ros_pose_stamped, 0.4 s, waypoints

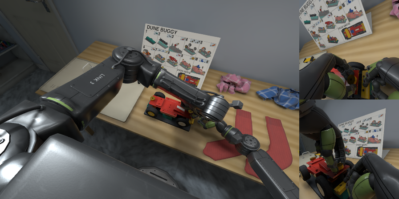R 440 -63 63, -5 85 -52, 89 28 37, 0, tips 21 44 80, 18 46 123, 6 43 75, -10 40 66, -22 39 60. L 440 -35 100, -1 1 -100, -86 -50 1, 16, tips 14 -31 124, 23 -64 125, 6 -61 124, -10 -40 60, -21 -39 55. Base. Head 22 55. Camera 87 26 625, 53 22 -82, 38 -93 0
right_pose: {position: {x: 0.4400, y: -0.0634, z: 0.0632}, orientation: {x: -0.445, y: -0.751, z: -0.405, w: 0.272}}
right_gripper: {position: 0.0000}
right_thumb: {thumb_x: 0.0209, thumb_y: 0.0443, thumb_z: 0.0804}
right_index: {index_x: 0.0176, index_y: 0.0455, index_z: 0.1229}
right_middle: {middle_x: 0.0057, middle_y: 0.0431, middle_z: 0.0746}
right_ring: {ring_x: -0.0098, ring_y: 0.0403, ring_z: 0.0662}
right_little: {little_x: -0.0224, little_y: 0.0390, little_z: 0.0596}
left_pose: {position: {x: 0.4403, y: -0.0345, z: 0.0996}, orientation: {x: -0.867, y: 0.498, z: 0.006, w: 0.000}}
left_gripper: {position: 0.0159}
left_thumb: {thumb_x: 0.0141, thumb_y: -0.0312, thumb_z: 0.1239}
left_index: {index_x: 0.0233, index_y: -0.0636, index_z: 0.1248}
left_middle: {middle_x: 0.0058, middle_y: -0.0606, middle_z: 0.1244}
left_ring: {ring_x: -0.0097, ring_y: -0.0403, ring_z: 0.0602}
left_little: {little_x: -0.0211, little_y: -0.0394, little_z: 0.0550}
base: {forward: 0.0000, left: 0.0000, turn_left: 0.000}
head: {pan: 0.388, tilt: 0.955}

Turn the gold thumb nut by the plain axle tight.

right_pose: {position: {x: 0.4405, y: -0.0648, z: 0.0577}, orientation: {x: -0.452, y: -0.750, z: -0.400, w: 0.271}}
right_thumb: {thumb_x: 0.0209, thumb_y: 0.0437, thumb_z: 0.0797}
right_index: {index_x: 0.0172, index_y: 0.0408, index_z: 0.1215}
right_middle: {middle_x: 0.0059, middle_y: 0.0436, middle_z: 0.0749}
right_ring: {ring_x: -0.0098, ring_y: 0.0403, ring_z: 0.0661}
right_little: {little_x: -0.0224, little_y: 0.0390, little_z: 0.0595}
left_pose: {position: {x: 0.4418, y: -0.0375, z: 0.0988}, orientation: {x: -0.562, y: 0.827, z: 0.004, w: 0.001}}
left_gripper: {position: 0.0012}
left_thumb: {thumb_x: 0.0148, thumb_y: -0.0345, thumb_z: 0.1235}
left_index: {index_x: 0.0236, index_y: -0.0621, index_z: 0.1250}
left_middle: {middle_x: 0.0058, middle_y: -0.0591, middle_z: 0.1234}
left_ring: {ring_x: -0.0097, ring_y: -0.0404, ring_z: 0.0585}
left_little: {little_x: -0.0211, little_y: -0.0404, little_z: 0.0526}
base: {forward: 0.0001, left: -0.0001, turn_left: 0.000}
head: {pan: 0.376, tilt: 0.952}
